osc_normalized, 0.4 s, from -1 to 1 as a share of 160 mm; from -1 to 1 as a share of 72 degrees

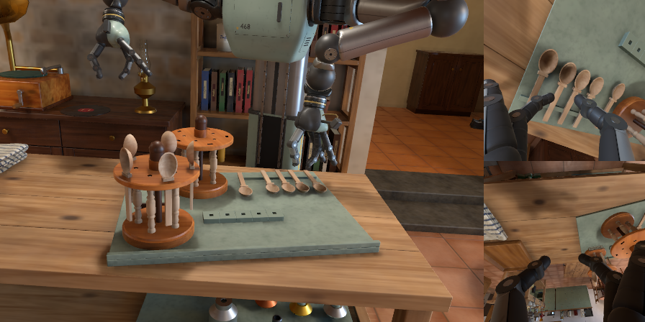R 521 -295 281, 38 20 -90, -41 91 3, 44, tips 0 -32 144, 23 103 129, 0 30 147, -23 103 129. L 396 252 89, 27 -3 -96, 80 -55 24, 30, tips 0 25 145, 23 -100 131, 0 -23 146, -23 -101 131. Base. Camera 1376 484 451, -86 -36 -35, -41 91 6

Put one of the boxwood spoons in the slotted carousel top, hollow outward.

[-0.001, -0.011, 0.001, -0.001, 0.000, 0.003, 0.30, 0.000, 0.000, 0.000, 0.000, 0.000, 0.000, 0.000, 0.000, 0.000, 0.000, 0.000, 0.000, -0.063, 0.274, -0.081, 0.152, 0.103, -0.289, 0.51, 0.000, 0.000, 0.000, 0.000, 0.008, 0.008, 0.000, 0.000, 0.000, 0.000, 0.000, 0.000, 0.000, 0.000, 0.000]
